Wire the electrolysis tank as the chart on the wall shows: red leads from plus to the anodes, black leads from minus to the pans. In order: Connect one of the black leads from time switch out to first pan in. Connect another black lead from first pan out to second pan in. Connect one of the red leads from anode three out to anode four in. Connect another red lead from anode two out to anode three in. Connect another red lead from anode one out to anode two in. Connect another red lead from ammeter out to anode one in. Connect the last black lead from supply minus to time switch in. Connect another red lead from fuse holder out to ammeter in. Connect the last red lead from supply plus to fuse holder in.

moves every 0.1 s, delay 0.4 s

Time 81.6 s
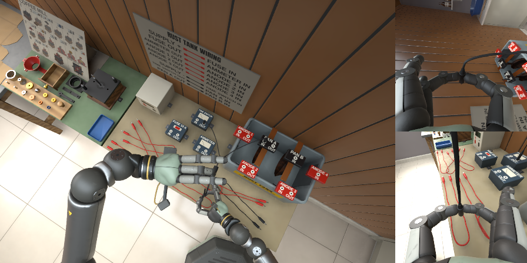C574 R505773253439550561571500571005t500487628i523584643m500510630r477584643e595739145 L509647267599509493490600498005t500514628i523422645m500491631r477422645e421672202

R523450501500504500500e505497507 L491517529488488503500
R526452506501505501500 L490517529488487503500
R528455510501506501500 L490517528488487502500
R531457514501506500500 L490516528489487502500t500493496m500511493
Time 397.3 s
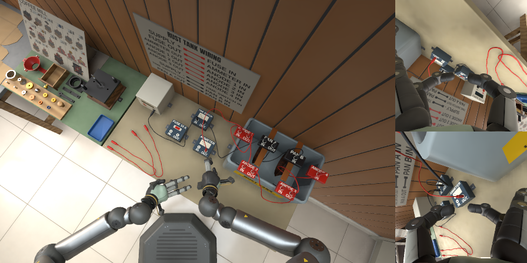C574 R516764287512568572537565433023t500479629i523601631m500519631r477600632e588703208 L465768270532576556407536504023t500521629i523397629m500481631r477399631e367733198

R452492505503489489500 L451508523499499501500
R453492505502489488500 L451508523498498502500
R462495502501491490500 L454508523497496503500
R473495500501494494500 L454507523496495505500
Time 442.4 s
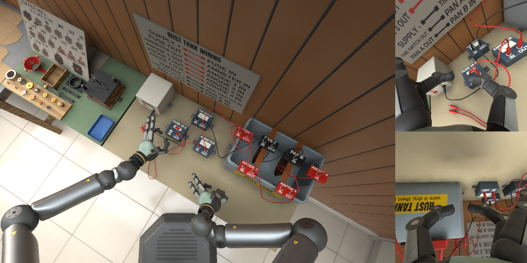C574 R517763262526579556409500541022t500479629i523603629m500519631r477603629e583694223 L461754319554541574547558433023t500521629i523397629m500481630r477402633e357700233

hold
R498500498 Lr500496496
hold
R498499498 Lr500494494
R499499498
hold
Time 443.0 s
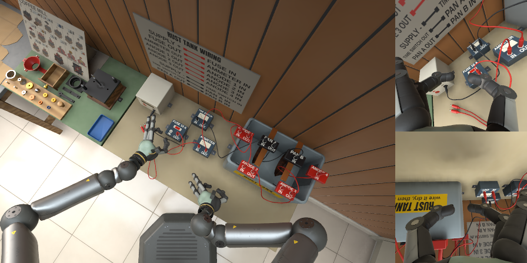C574 R517763262526579556409500541022t500479629i523603629m500519631r477603629e583694223 L461754319554541573546558433023t500521629i523397629m500481630r477402633e357700233

Lr500496496
B501502499
Lr500496496 B503508496
Lr500496496 B507518493
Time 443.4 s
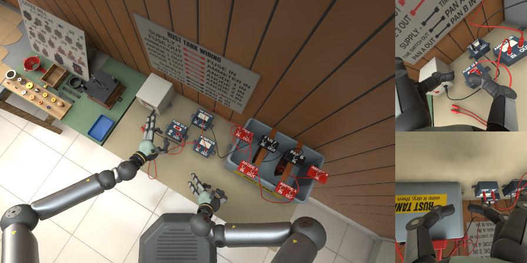C574 R517763262526579556409501541022t500479629i523603629m500519631r477603629e583694224 L461754319554541573546558433023t500521629i523397629m500481630r477401632e357700233

Lr500496496 B511527489
B515535485
B519544482
B522550479
Lr500496496 B524555477
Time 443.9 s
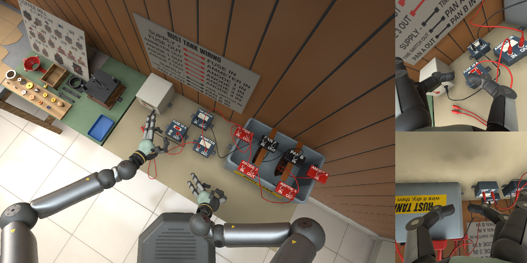C574 R514764263526579556409500543022t500479629i523603629m500519631r477603629e577694224 L460754321555542573545559433023t500521629i523397629m500481630r477401633e352700237

B525558475
B526561474
B528564473
Lr500496496 B527562474
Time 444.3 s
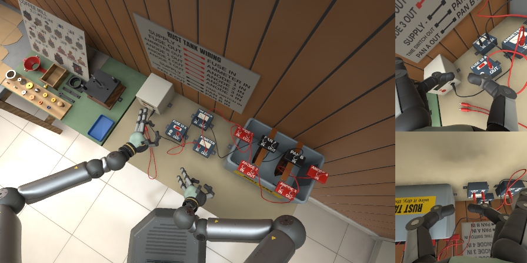C574 R500763269530579554412500548022t500479629i523603629m500519631r477603629e561694226 L449754330559541569541558430023t500521629i523397629m500481630r477402633e336700254

B526561475
B525558476
B523553477
Lr500496496 B521549479
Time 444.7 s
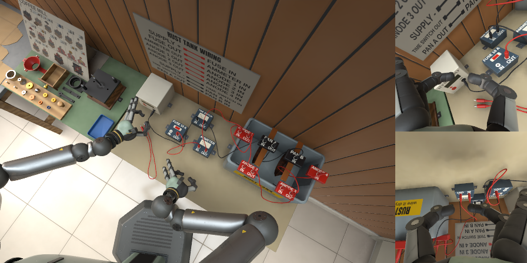C574 R482763277534579552416500554022t500479629i523603629m500519631r477603629e539694230 L436754342564541565536558427023t500521629i523397629m500481630r477402633e318700275

B518542482
B515535486
B511526489
Lr500496496 B507517493
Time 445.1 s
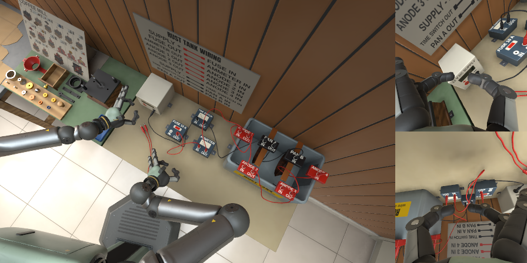C574 R466763287538579549420501560022t500479629i523603629m500519631r477603629e521694235 L425754355569541560530558425023t500521629i523397629m500481630r477402633e303700295

B503507497
hold
hold
hold
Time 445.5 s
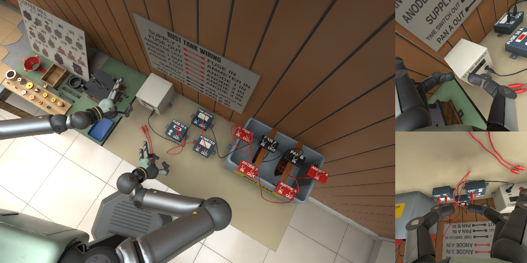C574 R458763293540579547423501564022t500479629i523603629m500519631r477603629e512694238 L419754363571541557527558423023t500521629i523397629m500481630r477402634e296700306

Lr500496497
hold
hold
Lr500496496
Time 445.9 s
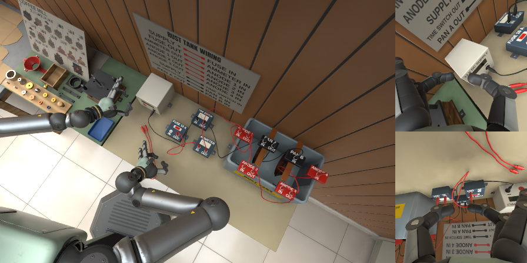C574 R458763292540579547423500564022t500479629i523603629m500519631r477603629e511694238 L419754362571541557527558423023t500521629i523397629m500481630r477403634e296700306

hold
Lr500496497
L499499499
R491502500 L492495501502500502500
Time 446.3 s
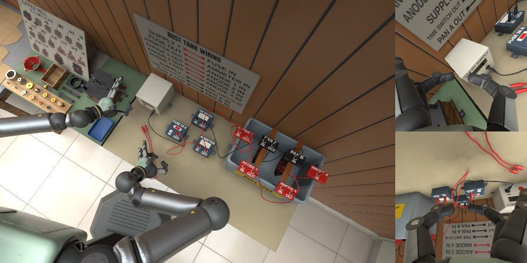C574 R457763293540579547423501564022t500479629i523603629m500519631r477603629e511694239 L419754363571541557527558423023t500521629i523397629m500481630r477400632e295700306

R480505503 L482490504505500504500r500499499
R467509511 L470484508507501506500
R458512520 L460479511510501508500e471478497
R458514528500501501500 L455477512511501509500e469475495
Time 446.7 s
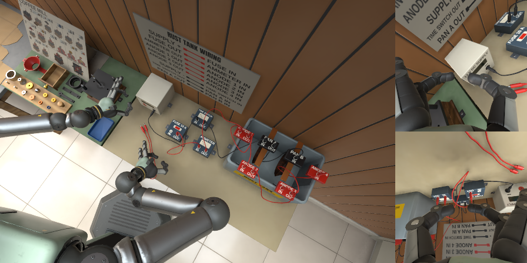C574 R457764293540579547423500564022t500479629i523603629m500519631r477603629e511695240 L419754363571542557527559424023t500521629i523397629m500481630r477398630e295699306

R462514535500503503500 L455477511511501510500
R468514540499506506500 L457476511510501511500
R473513543498509508500 L457476511510501511500
R480513545498510508500 L465480509509501509500
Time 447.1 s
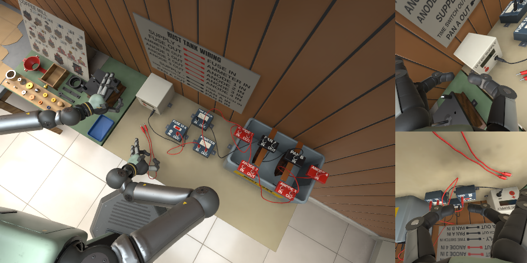C574 R443768300540579547423501564022t500479629i523603629m500519631r477603629e497705251 L405746367567541561519570431023t500521629i523397629m500481630r477398629e283691305

R484513548499511509500 L474486506506501506500
R488514550499511509500 L486491503503501503500
R492515550499511508500
R496515540499510506500 L500499499
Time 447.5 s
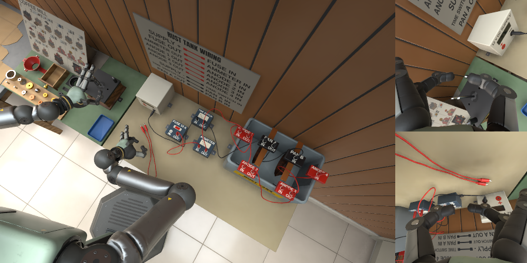C574 R429775317537584540431496572022t500479629i523603629m500519631r477603629e476723250 L386737372561542567507582443023t500521629i523397629m500481630r477398629e270682299

R499514528499507505500
R501508514500504503500 L501499499
R502502504
hold
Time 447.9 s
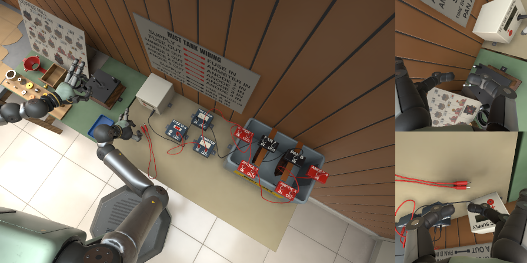C574 R423782338532590531445491583022t500479629i523603629m500519631r477603629e450732250 L380734373561541568503584446023t500521629i523397629m500481630r477398629e268680297

hold
hold
hold
R501499500
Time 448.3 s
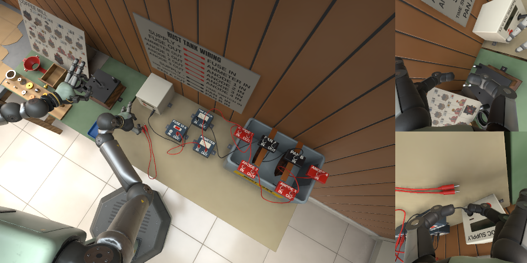C574 R423786343531591527450491586022t500479629i523603629m500519631r477603629e445732251 L380734373560542568503584446023t500521629i523397629m500481630r477398629e268680298

R502498500
hold
hold
hold
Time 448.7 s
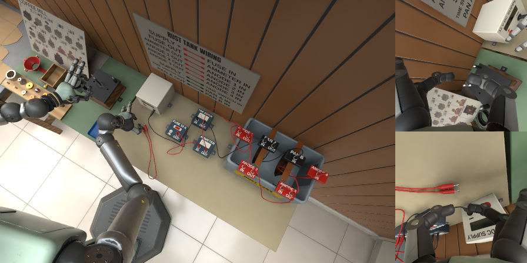C574 R423786343531591528450491586022t500479629i523603629m500519631r477603629e445732251 L380734373560542568503584446023t500521629i523397629m500481630r477398629e268680298

R504516505e482502499
R507531509e472503497 Le502497503
R504532505
R502523501
R502514497501500500500
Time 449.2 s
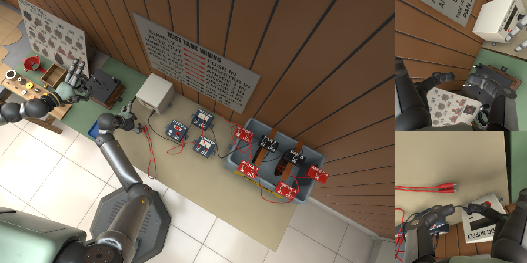C574 R424786344531591528450490586022t500479629i523603629m500519631r477603629e442732251 L380734373560542568503584446023t500521629i523397629m500481630r477398629e268680297

R501508496
R501505495
R499504493
R496505491t500499501
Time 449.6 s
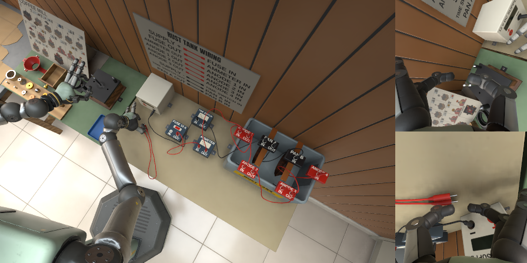C574 R425798346531591528450491586022t500479629i523603629m500519631r477603629e436733249 L380734373560542568503584446023t500521629i523397629m500481630r477398629e268679298

R492506488
R491507487t500497502
R490508486t500496503
R490507487t500495504
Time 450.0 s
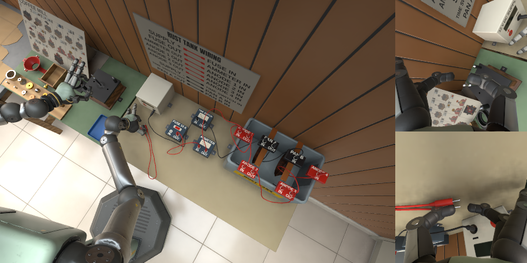C574 R425800345531591528450490586020t500481628i523603629m500519631r477603629e436734248 L380734373560542568503584446023t500521629i523397629m500481630r477398629e268679298

R491506487
R496502491t500494504
R501495496
R502484498t500494504
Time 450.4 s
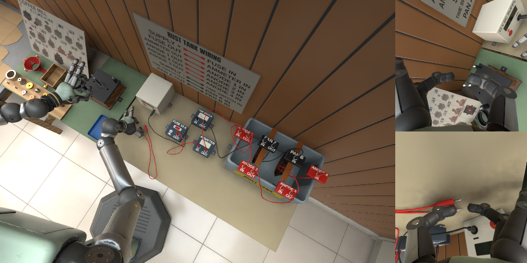C574 R421800341531591528449491586019t500482627i523603629m500519631r477603629e436734247 L380734373560541568503584446023t500521629i523397629m500481630r477398629e268679298

R501474498t500497502
R500480498t500501499
Rt500503498
hold
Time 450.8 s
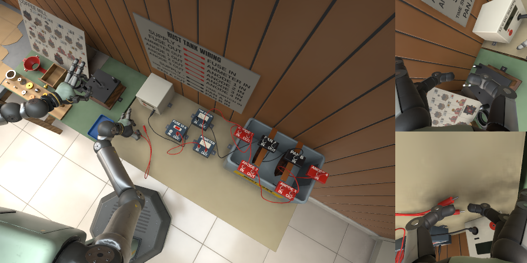C574 R419798339531591528450491586023t500478630i523603629m500519631r477603629e438735246 L380734373560542568503584446023t500521629i523397629m500481630r477398629e268680298

R500499499
R501498498500501500500 L501500497501500501500
R507497494502503501500 L502503490501500503500
R513495490505506502500 L504508482501501506500
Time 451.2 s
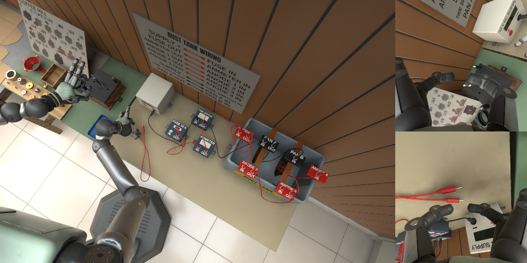C574 R419792339531591528450490586024t500478630i523603629m500519631r477603629e441734248 L380734373560542568503584446023t500521629i523397629m500481630r477398629e268679298

R520493484508510504500 L505512476502503511500
R524492481510513505500 L507515471503505515500
R527491480510514505500 L509516471503506517500
R527491479510514505500 L510517472503506518500
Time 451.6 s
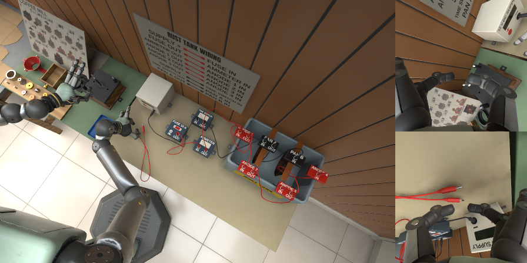C574 R421791338531591529453488587022t500479629i523603629m500519631r477603629e444735246 L380735371559543568500585447023t500521629i523397629m500481630r477398629e268680298

R527491479510514506500 L511518472503507518500
R526492479510514506500e524503476 L513519473502507518500e520503515
R527491480511514506500e526502474 L513519475502507518500e525502517
R528491479511514507500e521503468 L514519475502508518500
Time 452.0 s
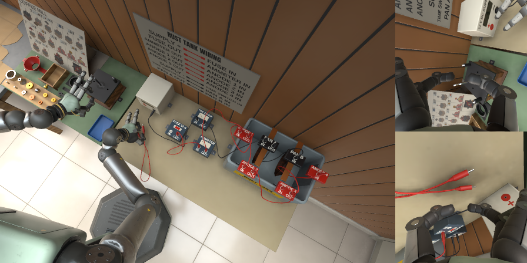C574 R431788330531588536471472592022t500479629i523603629m500519631r477603629e456737238 L384742359554553566477584451023t500521629i523397629m500481630r477398629e271682300

R527491480510513508500e510506463 L515520476501509518500
R526491480510513508500 L517520477500509517500
R526491480511513508500 L518521479500509517500
R527491479511514508500 L519523480500509517500
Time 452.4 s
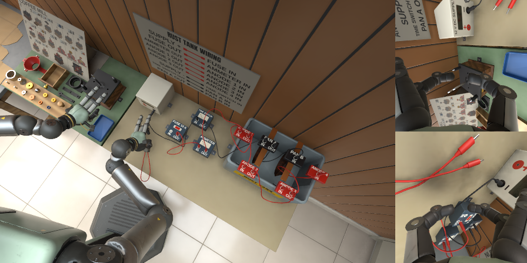C574 R443784322531584544494456589022t500479629i523603629m500519631r477603629e467738226 L389751348545564563451576458023t500521629i523397629m500481630r477398629e280683306

R527491479511513508500 L519522483500509516500
R526491481511512508500 L520522485499510516500e548511509
R526491480511512509500 L521523486498511516500
R527490480511512509500 L523523487498511516500
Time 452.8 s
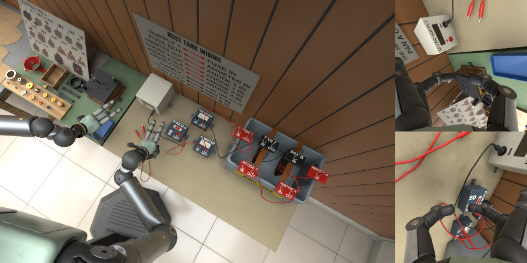C574 R454780314529581551517443581022t500479629i523603629m500519631r477603629e466741206 L396761339536574557428561467023t500521629i523397629m500481630r477398629e297689313

R526490480511512509500 L522523489498511516500
R526491480512512510500e471493462 L523523492497511515500
R526491480511511510500e472492467 L523523495497511515500
R525491480511510511500 L521523497497511514500
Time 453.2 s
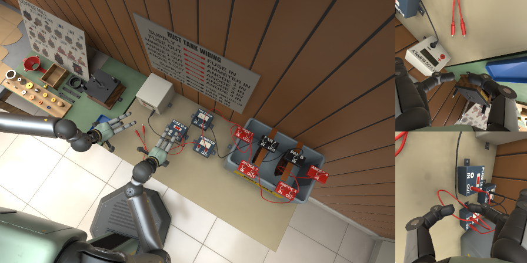C574 R466777306529577557539436566022t500479629i523603629m500519631r477603629e458740184 L405772333526582551412541479023t500521629i523397629m500481630r477398629e317693315

R525491481511510511500 L517520499497510511500
R523492481510510511500 L510515500498507508500
R518492484508508509500 L504507500499503504500
R513494488506505507500 L500502500499501501500
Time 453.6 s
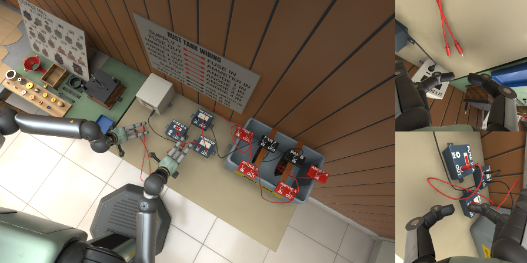C574 R478773297529571564559434547022t500479629i523603629m500519631r477603629e448737169 L415782330515588544402520493023t500521629i523397629m500481630r477398629e337696314

R506497494
R501499499501501501500
hold
R499499500
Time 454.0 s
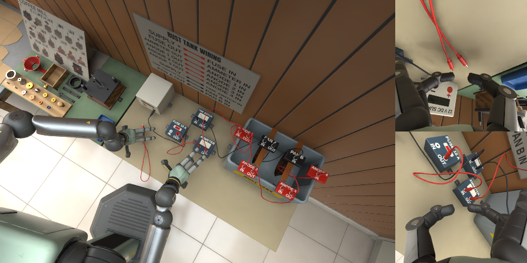C574 R487769290528567569573439529022t500479629i523603629m500519631r477603629e447733162 L419788330509591541400509501023t500521629i523397629m500481630r477398629e343697312

hold
hold
R498499499 L498499499
hold
